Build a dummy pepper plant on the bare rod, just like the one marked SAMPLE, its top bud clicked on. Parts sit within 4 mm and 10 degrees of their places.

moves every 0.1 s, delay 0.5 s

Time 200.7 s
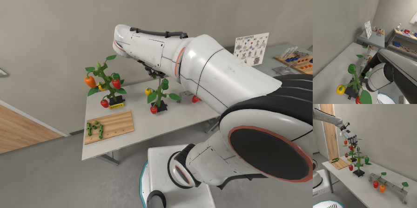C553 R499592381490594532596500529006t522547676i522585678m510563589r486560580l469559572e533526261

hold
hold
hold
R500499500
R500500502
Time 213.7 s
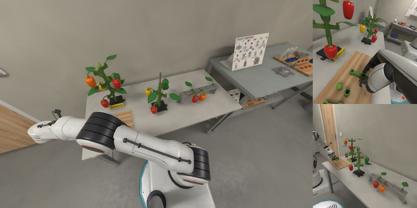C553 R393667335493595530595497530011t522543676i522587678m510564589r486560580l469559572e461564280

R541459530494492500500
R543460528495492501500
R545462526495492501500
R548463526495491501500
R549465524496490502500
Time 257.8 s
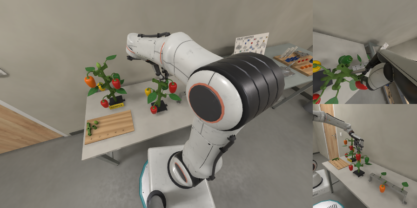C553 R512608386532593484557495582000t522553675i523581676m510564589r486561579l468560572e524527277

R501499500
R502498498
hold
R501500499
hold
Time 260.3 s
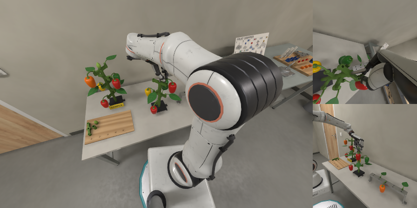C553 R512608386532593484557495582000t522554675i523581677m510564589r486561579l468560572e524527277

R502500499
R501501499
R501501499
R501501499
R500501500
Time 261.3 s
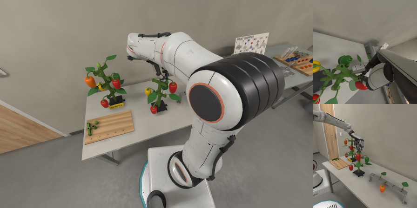C553 R512608386532593484557495582000t522554675i523581677m510564589r486561579l468560572e524527277

R500498498
R501499499
R502501500
R501501500
R501501499
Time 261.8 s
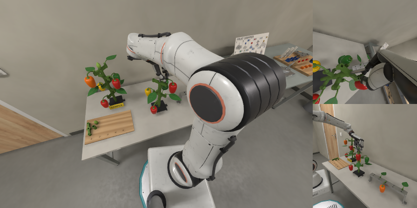C553 R512608385532593483557495582000t522554675i523581677m510564589r486561579l468560572e524527277

R500501499
hold
R500499499
R500499498
R500499498
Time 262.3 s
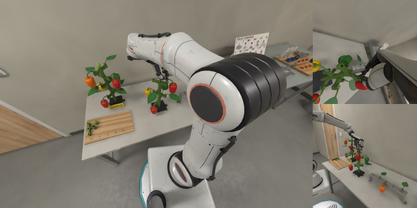C553 R512608385532593484557495582000t522554675i523581677m510564589r486561579l468560572e524527277

R500498499
hold
R500500499
R500501499
R501501499
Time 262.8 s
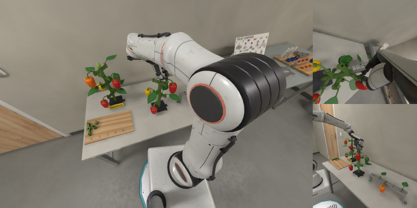C553 R512608385532593484557495582000t522554675i523581677m510564589r486561579l468560572e524527277

R501501500
hold
R502501499
R501500499
R500499500
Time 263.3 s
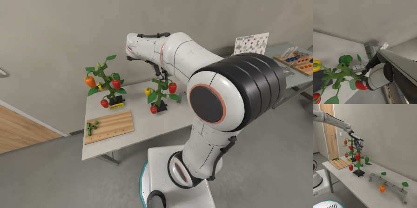C553 R512608385532593484557495582000t522554675i523581677m510564589r486561579l468560572e524527277

hold
R500498501
R500498501
R501500500
hold
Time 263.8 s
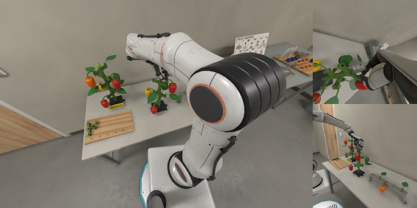C553 R512608385532593484557495582000t522554675i523581677m510564589r486561579l468560572e524527277

R501501499
hold
R501501499
hold
R501500500
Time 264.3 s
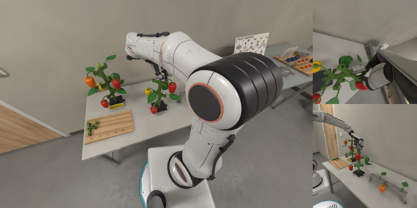C553 R511608386532593483557495582000t522554675i523581677m510564589r486561579l468560572e524527277

R501499501
hold
R502499500
R503498500
R502499500
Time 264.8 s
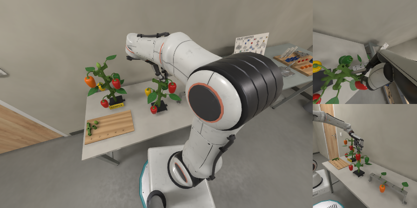C553 R511608386532593484557495582000t522554675i523581677m510564589r486561579l468560572e524527278

R500500499
R500501499
R501501499
R501501499
R500501499
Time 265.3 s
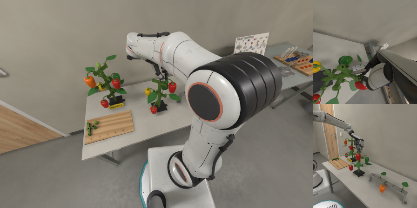C553 R512608386532593483557495582000t522554675i523581677m510564589r486561579l468560572e524527278

hold
R502499500
R503499500
R503499499
R503498498
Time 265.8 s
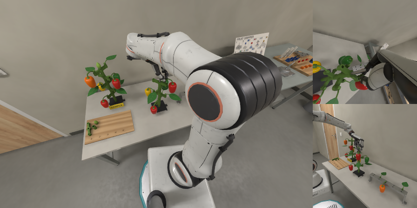C553 R512608386532593484557495582000t522554675i523581677m510564589r486561579l468560572e524527278

R502499499
R501500500
R500501500
R501501500
R501501499
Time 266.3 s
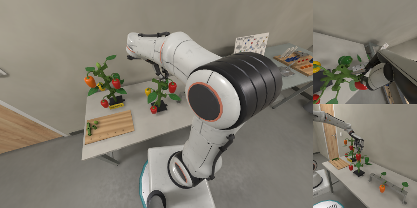C553 R512608386532593483557495582000t522554675i523581677m510564589r486561579l468560572e524527277

R500501499
hold
R502499498
R503499497
hold
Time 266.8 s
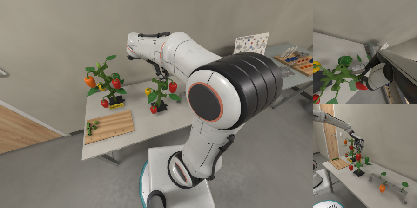C553 R512608386532593484557495582000t522554675i523581677m510564589r486561579l468560572e524527278

R502498499
R501499499
R500500499
hold
R500501499
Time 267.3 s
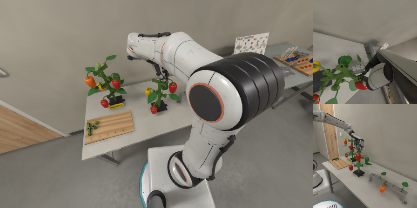C553 R513608386532593484557495582000t522554675i523581677m510564589r486561579l468560572e524527277

R501501499
hold
R502500500
R501499498
R501499497
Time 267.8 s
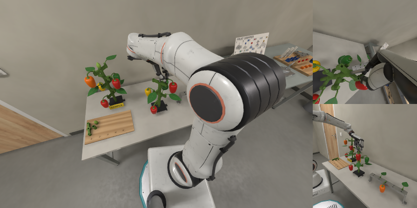C553 R513608386532593484557495582000t522554675i523581677m510564589r486561579l468560572e524527277

hold
R500498499
R500498499
R500499499
R501501499
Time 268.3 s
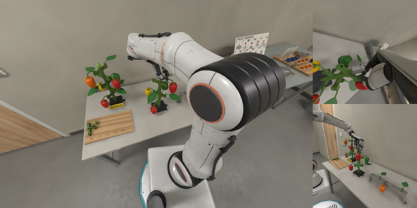C553 R513608385532593483557495582000t522554675i523581677m510564589r486561579l468560572e525527277

hold
R501501499
hold
R501501500
hold
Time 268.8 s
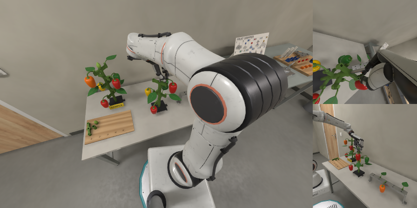C553 R512608385532593484557495582000t522554675i523581677m510564589r486561579l468560572e525527277

R500499498
hold
R500499498
R499498500
hold
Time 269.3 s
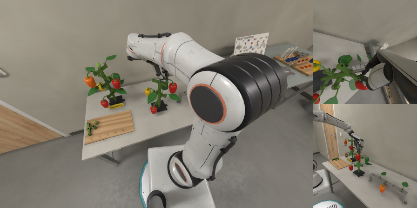C553 R512608385532593484557495582000t522554675i523581677m510564589r486561579l468560572e524527277

R501500499
R502501499
R502501499
R501501499
R500501500
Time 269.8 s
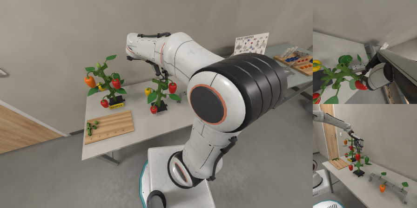C553 R512608385532593484557495582000t522554675i523581677m510564589r486561579l468560572e524527277

R501501500
R500500499
R500499499
hold
R500498500
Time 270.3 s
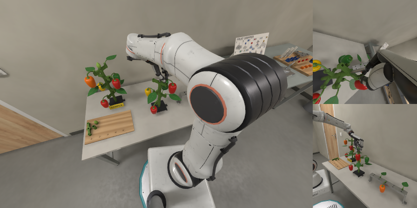C553 R512608385532593484557495582000t522554675i523581677m510564589r486561579l468560572e524527277

R499498501
R500500500
hold
R501501499
R501501499
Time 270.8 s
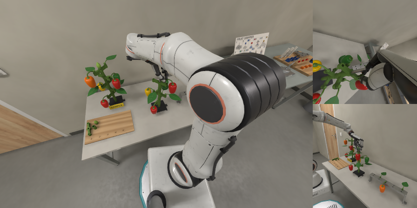C553 R511608385532593483557495582000t522554675i523581677m510564589r486561579l468560572e524527277

R501501499
hold
hold
R501499500
R501500501
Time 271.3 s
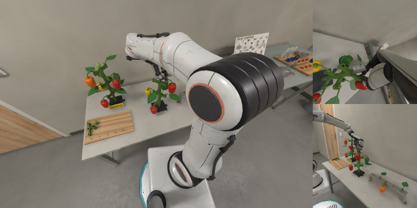C553 R511608385532593484557495582000t522554675i523581677m510564589r486561579l468560572e524527277

R501499501
R502498501
R502499500
R501499500
R501498500
hold
R501500500
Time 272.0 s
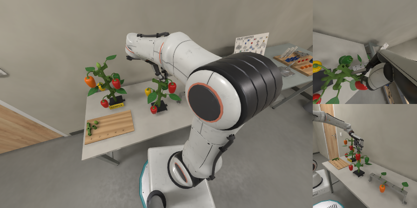C553 R511608386532593483557495582000t522554675i523581677m510564589r486561579l468560572e524527278

hold
R501501499
R501501499
R501501499
R500502499
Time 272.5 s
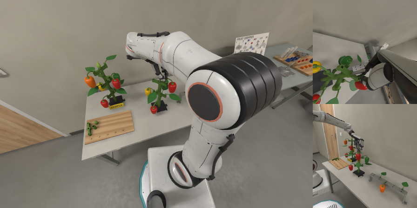C553 R512607386532593483557495582000t522554675i523581677m510564589r486561579l468560572e524527278

R500501499
R501500499
R503499499
hold
R503499500
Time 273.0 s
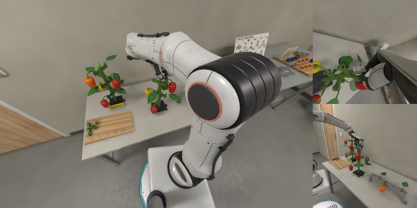C553 R511608386532593484557495582000t522554675i523581677m510564589r486561579l468560572e524527278

R503498500
R502499499
R500500499
R500501499
R501501499
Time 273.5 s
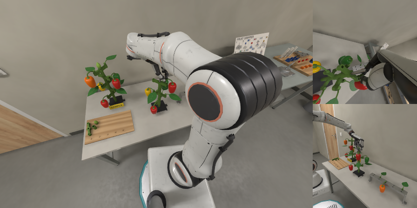C553 R512608386532593483557495582000t522554675i523581677m510564589r486561579l468560572e524527278

R501501499
hold
hold
R501500499
R501498499t504517494
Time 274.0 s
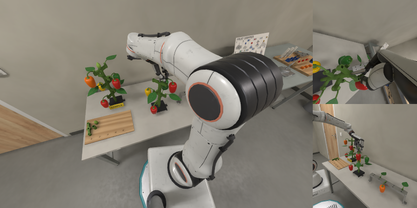C553 R512608386532593484557495582000t522554675i523581677m510564589r486561579l468560572e524527278

R502497498500499501500
R504497496501497503500
R505498494502496504500
R505498494502496504500
R504499495502495504500
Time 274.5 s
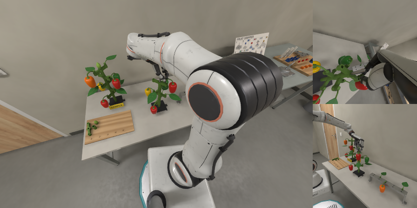C553 R512608386532593484557495582000t522554675i523581677m510564589r486561579l468560572e524527278

R504499495502495504500
R504499495502496503500
R503500497501498502500
R502502499
R502503500
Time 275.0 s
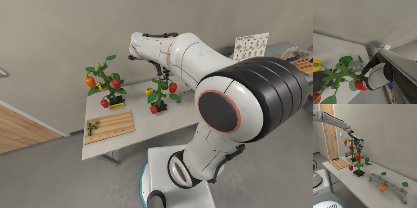C553 R514607384528595487552496585000t524553675i523581677m510564589r486561579l468560572e528526270

R502503500
R501503499t501517494
R500504499
R500505499
R500505499
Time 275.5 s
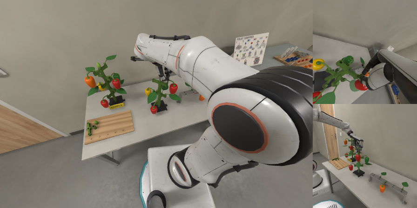C553 R515608383525596490548496588000t524553675i523581677m510564589r486561579l468560572e530526267

R500504499
R501504500
R501504500
R500504499
R500503499
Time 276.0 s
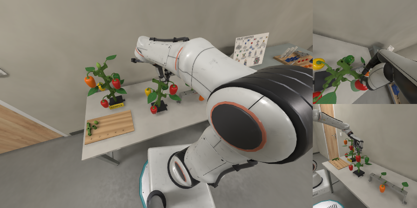C553 R515611383525596490548496588000t523554675i523581677m510564589r486561579l468560572e530526267

R501499499
R501499499
hold
hold
hold
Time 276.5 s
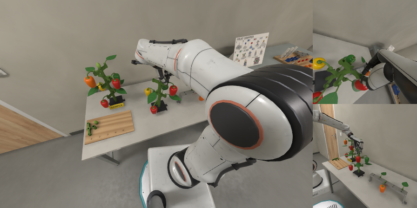C553 R514613383525596491548496588000t523554675i523581677m510564589r486561579l468560572e530526268

hold
Rt502516495
Rt501508498i501492498
Rt500499500i500501500
hold
Rt500498500i500501500
R501499500t500498500i500501500
hold
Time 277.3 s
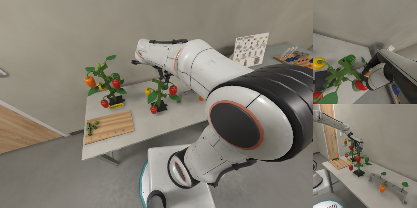C553 R514612383525596490548496588000t523554676i523581677m510564589r486561579l468560572e530526268

hold
hold
hold
R502493498t500495500i499504500m500501504r500499502l500499502
R504485497t500488501i499511501m500500507r500497509l501496505
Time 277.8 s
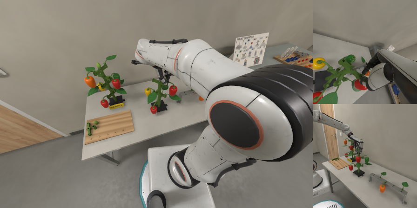C553 R514612383525596490548496588002t522551676i523584677m510564589r486561579l468560572e530526268

R508478497t499483501i498517501m500496509r500498506l501497508
R513476498499501500500t499484501i499515501m499498509r500498509l501499504
R521480506497504499500m499501505r500499507l502498504
R530487515494507498500i500503500m499502505l501498504
R539501526492510498500m500500503
R544513533490514498500m500500503r500500502
